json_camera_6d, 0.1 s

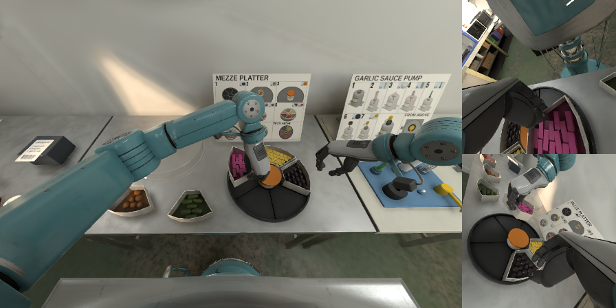R 291 46 467, 0 62 79, -68 -57 45, 16, tips 15 31 124, 24 62 125, 6 62 125. L 62 64 496, -12 47 87, -57 -75 33, 0, tips 14 -39 124, 22 -52 125, 6 -53 124. Base. Head 0 52. Camera 567, 0 -62 -78
{"right": {"position": [0.291, 0.046, 0.467], "rotation": [-0.731, 0.537, -0.421, -0.682, -0.573, 0.455], "gripper": 0.016, "thumb": [0.015, 0.031, 0.124], "index": [0.024, 0.062, 0.125], "middle": [0.006, 0.062, 0.125]}, "left": {"position": [0.062, 0.064, 0.496], "rotation": [-0.811, 0.462, -0.360, -0.573, -0.752, 0.326], "gripper": 0.000, "thumb": [0.014, -0.039, 0.124], "index": [0.022, -0.052, 0.125], "middle": [0.006, -0.053, 0.124]}, "base": [0.000, 0.000, 0.000], "head": [0.000, 0.901]}

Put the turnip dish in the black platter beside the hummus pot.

{"right": {"position": [0.291, 0.047, 0.466], "rotation": [-0.731, 0.537, -0.421, -0.682, -0.573, 0.454], "gripper": 0.016, "thumb": [0.015, 0.031, 0.124], "index": [0.024, 0.062, 0.125], "middle": [0.006, 0.062, 0.125]}, "left": {"position": [0.067, 0.083, 0.519], "rotation": [-0.813, 0.462, -0.355, -0.570, -0.756, 0.323], "gripper": 0.000, "thumb": [0.017, -0.059, 0.116], "index": [0.020, -0.041, 0.120], "middle": [0.005, -0.046, 0.120]}, "base": [0.000, 0.000, 0.000], "head": [0.001, 0.901]}
